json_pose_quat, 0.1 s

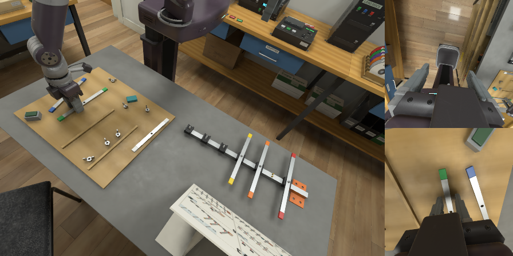R -58 -617 23, 1 -1 -100, -100 -2 -1, 31. L 348 25 322, 0 0 -100, 0 -100 0, 94. Base. Camera 479 -797 593, -20 54 -81, 82 55 16
{"right": {"position": [-0.058, -0.617, 0.023], "rotation": [0.000, -0.715, 0.699, -0.006], "gripper": 0.031}, "left": {"position": [0.348, 0.025, 0.322], "rotation": [0.001, -1.000, 0.000, -0.001], "gripper": 0.094}, "base": [0.000, 0.000, 0.000]}

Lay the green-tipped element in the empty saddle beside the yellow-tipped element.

{"right": {"rotation": [0.000, -0.714, 0.700, -0.006]}}
